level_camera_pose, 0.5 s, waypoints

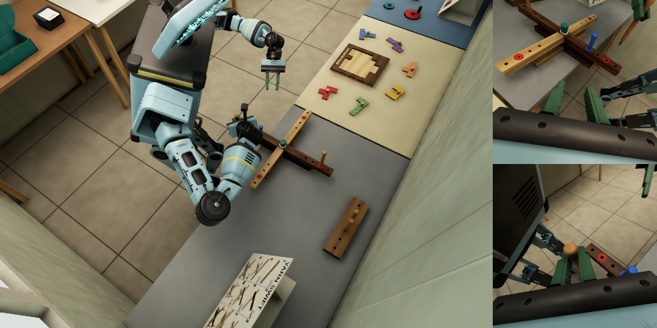R -79 1053 828, -28 57 77, 94 -1 35, 13. L 79 1097 1050, -7 55 -83, -100 0 8, 34. Base. Camera 1240, -3 86 50, 100 4 0
R480763457472557577594499535013 L520774513493555417400500508034 B500500500

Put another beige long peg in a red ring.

R486764465471556577594500535012
